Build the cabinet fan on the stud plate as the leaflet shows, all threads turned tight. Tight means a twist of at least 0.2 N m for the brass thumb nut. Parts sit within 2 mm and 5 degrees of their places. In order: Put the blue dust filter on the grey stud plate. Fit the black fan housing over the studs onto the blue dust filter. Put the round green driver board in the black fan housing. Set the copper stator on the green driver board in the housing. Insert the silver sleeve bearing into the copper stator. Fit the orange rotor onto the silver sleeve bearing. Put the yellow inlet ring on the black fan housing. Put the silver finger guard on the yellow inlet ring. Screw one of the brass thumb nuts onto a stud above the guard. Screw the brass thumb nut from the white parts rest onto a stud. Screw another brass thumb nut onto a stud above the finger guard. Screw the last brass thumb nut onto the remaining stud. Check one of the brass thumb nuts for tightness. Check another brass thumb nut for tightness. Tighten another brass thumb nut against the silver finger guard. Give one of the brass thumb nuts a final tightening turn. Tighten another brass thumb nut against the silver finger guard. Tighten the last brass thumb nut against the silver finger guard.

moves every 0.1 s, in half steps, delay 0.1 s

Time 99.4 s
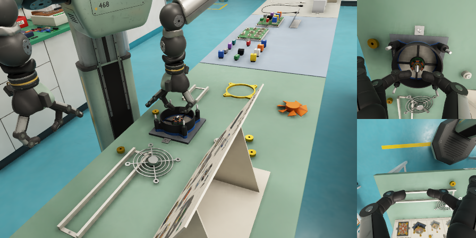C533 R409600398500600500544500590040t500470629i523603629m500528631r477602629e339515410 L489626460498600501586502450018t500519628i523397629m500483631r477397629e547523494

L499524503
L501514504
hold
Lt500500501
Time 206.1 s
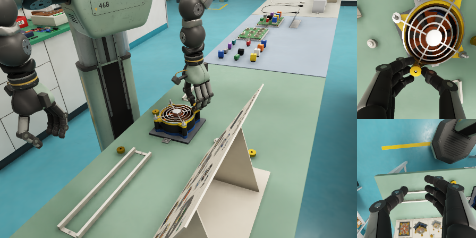C533 R409600398500600500546500589036t500472645i523525646m500526646r477526647e339515410 L506622465502600497438504579019t500518645i523488645m500481647r477489645e548499501

Lt500491497
Lt500494498m500507498
L502498499499496498500t500498499m500502499
L502498499499490498500t500501500i500499500m500499500r500499500
L503498501500480500500
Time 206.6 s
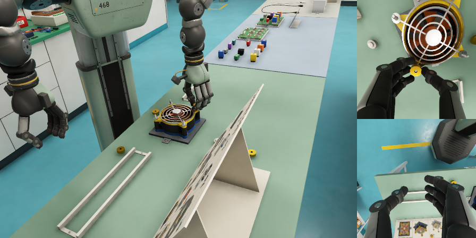C533 R409600398500600500546500589036t500472645i523525646m500526646r477526647e339515410 L506622465502600497438504578020t500519645i523488645m500480647r477490645e548498501

L501498502500466500500i500498500m500499500r500498500
L501500502500434500500t500500499i500498500m500499500r500498500
L500500500500404500500t500502499i500496500m500497500r500496500
L500500500502390499500t500506499i500493501m500494500r500491501e502518495
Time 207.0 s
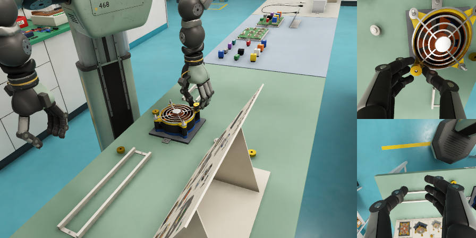C533 R408600398500600500546500589036t500472645i523525646m500526646r477526647e339515410 L506622465503600498413504549024t500521645i523486645m500479647r477488645e549500501

L501498502502388499500t500506499i500492501m500496499r500491501
L501498502502386499500t500504500i500493502m500498500r500492502
L500500504501384502500t500501500m500501500
L501500504500388500500e509520505
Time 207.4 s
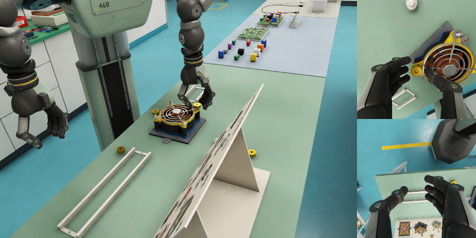C533 R408600398500600500546500589036t500472645i523525646m500526646r477526647e339515410 L506621465504600501406504467033t500526645i523478646m500475647r477479646e550505501

L501500504502388499500
L501498502502386499500i500499500m500501500r500499500
L501498502502386499500
L503498501500384500500
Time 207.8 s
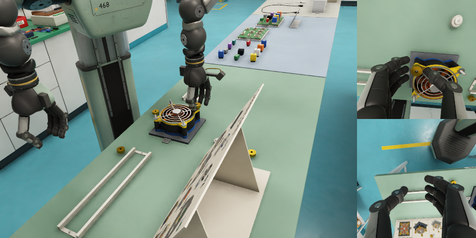C533 R408600398500600500546500589036t500472645i523525646m500526646r477526647e339515410 L506621465502600504462504408032t500525645i523477647m500476647r477477647e553510503

L501500504500386500500e515522516
L501500504502388499500
L501500504502386499500
L501500504500388500500e511522517
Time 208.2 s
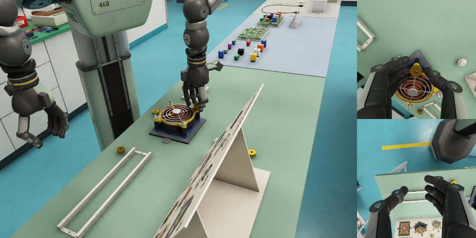C533 R409600398500600500546500589036t500472645i523525646m500526646r477526647e339515410 L506622465499600504544504410031t500525645i523477647m500476647r477477647e556515506

L501498504500386500500
L501498504501386502500
L501498504503384501500e510518515
L501500504502386499500
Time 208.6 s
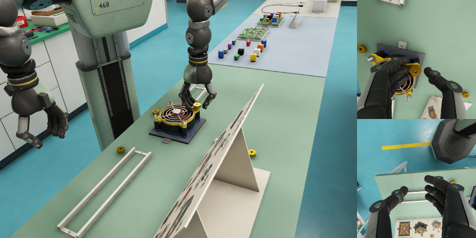C533 R408600398500600500546500589036t500472645i523525646m500526646r477526647e339515410 L506621465496600501597504474031t500525645i523477647m500476647r477477647e559520510

L499500503502386499500
Re504498499 L500500504502386499500e506518510
L500498504500386500500e503494503
Re506496498 L500498504500388500500e499488498
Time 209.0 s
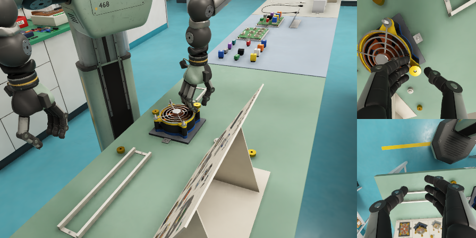C533 R408601398500600500546500589036t500472645i523525646m500526646r477526647e339514410 L506622465497600498583504555031t500525645i523477647m500476647r477477647e560524513

L499498503502386499500
L497500503502386499500e497504493
Re504504499 L499498503500384500500e495488487
L499498503500386500500
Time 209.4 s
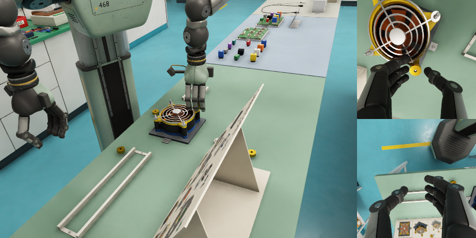C533 R409600398500600500546500589036t500472645i523525646m500526646r477526647e339514410 L506621465500600496513504599031t500525645i523477647m500476647r477477647e559523512

L500500504500394500500
L501498502500432500500e498506494
hold
L501498502500496500500
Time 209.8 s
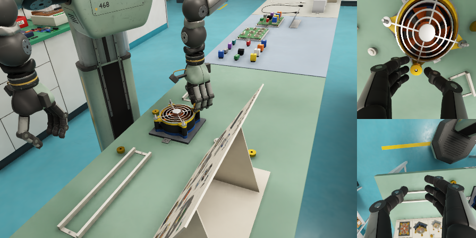C533 R409600398500600500546500589036t500472645i523525646m500526646r477526647e339515410 L506621465502600496453504588031t500525645i523477647m500476647r477477647e559523511

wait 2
Lt500499500i500502500m500502500r500502500
Lt500496500i500505500m500505500r500505500
Li500505500m500505500r500505500
Lt500496500i500505500m500505500r500505500
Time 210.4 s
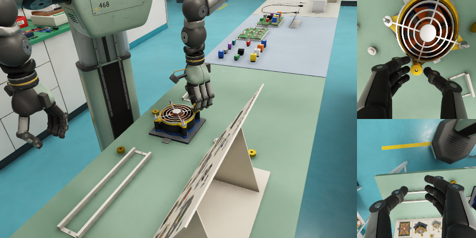C533 R409600398500600500546500589036t500472645i523525646m500526646r477526647e339515410 L506621465502600496453504588027t500524645i523479647m500479647r477479647e559523510

Lt500496500i500505500m500505500r500505500
Lt500496500m500501500
Lt500501500i500501500m500501499r500501500
Lt500493498i500503499m500505498r500503499
Lt500486494i500506497m500510496r500507497
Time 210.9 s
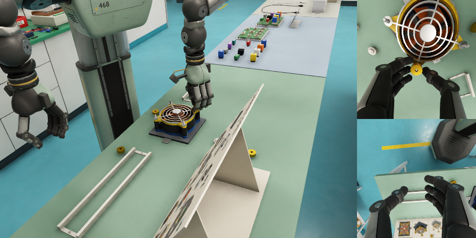C533 R409600398500600500546500589036t500472645i523525646m500526646r477526647e339515410 L506621465502600496453504588022t500521645i523484647m500481647r477484647e559523510

Lt500481492i500509496m500512496r500509496
L501500502500504500500t500483493m500512496
L501498502500520500500m500514496r500504499
L503498501498540501500i500502500
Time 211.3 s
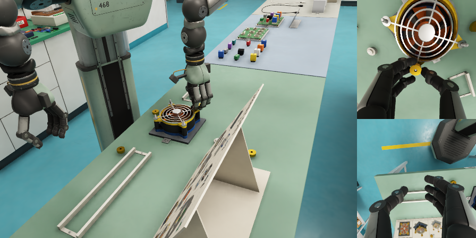C533 R408600398500600500546500589036t500472645i523525646m500526646r477526647e339515410 L506622465502600497456504590018t500517644i523492643m500481647r477493643e559523510

L502498499498572501500t500486495
L502498499498600501500t500488496i500500501e501482502
L502498499498612501500t500489496i500499501m500514496r500499501
L500498500498614501500t500491497i500498501m500512497r500498501
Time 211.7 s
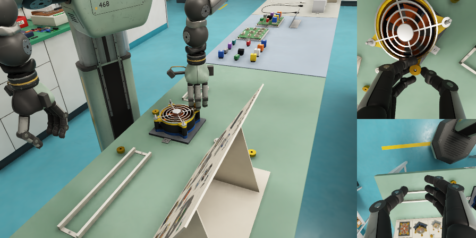C533 R409600398500600500546500589036t500472645i523525646m500526646r477526647e339514410 L506622465499600496512504599019t500517644i523493644m500480647r477494643e559521511

L500498500498616501500t500492497i500498501m500511497r500497501
L498498501498614501500t500494498i500497501m500510497e492480490
L498498501497614499500t500495498r500497501
L499498503497614499500t500496498i500498501
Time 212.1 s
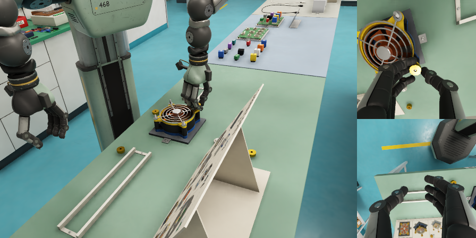C533 R409600398500600500546500589036t500472645i523525646m500526646r477526647e339514410 L507622465496600498583504556019t500517644i523491645m500480647r477491644e559517511

L499500503500616500500m500511497e490480485
L500500504500612500500t500494498
L500498504498614501500t500493498i500501500m500511497r500501500
L500498504498616501500t500492498e484474481
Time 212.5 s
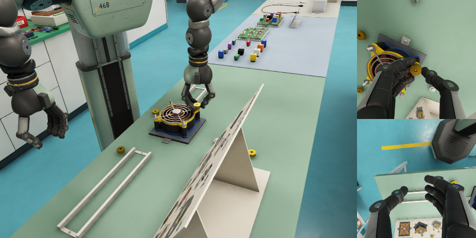C533 R408600397500600500546500589036t500472645i523525646m500526646r477526647e339515410 L506622464496600501597504476019t500518644i523489645m500481647r477489645e557513508

L500498504497616499500
L500500504497614499500
L500500504499612498500t500494498m500510497
L500500506499614498500t500495498i500499500m500509497r500499500e478472477
